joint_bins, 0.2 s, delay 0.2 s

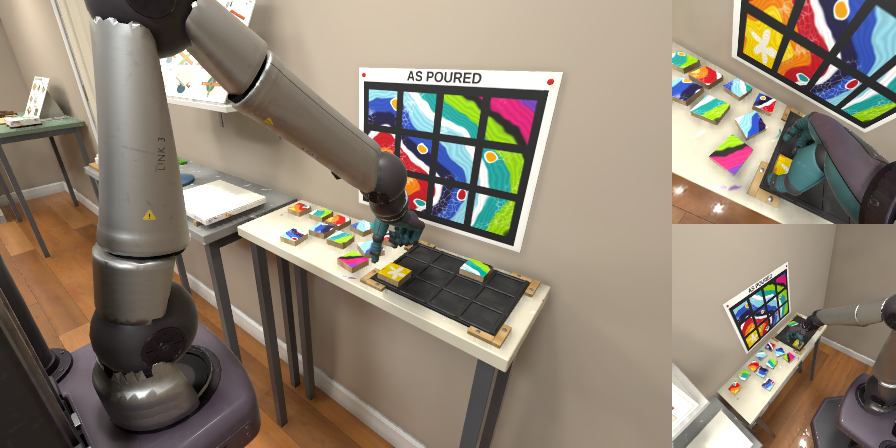R joints 2 14 -16 116 57 29 -60, 508 -32 58, -2 21 -98, 100 4 -1, 37, tips 15 11 124, 15 83 125, 6 43 74, -10 40 66, -21 39 60. Torso joints 565. Base. Camera -20 -402 437, 64 62 -45, 69 -73 -2

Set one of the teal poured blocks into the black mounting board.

96 133 121 124 98 114 170 98 128 128 128 128 128 128 128 128 128 128 128 128 128 128 128 128 128 128 128
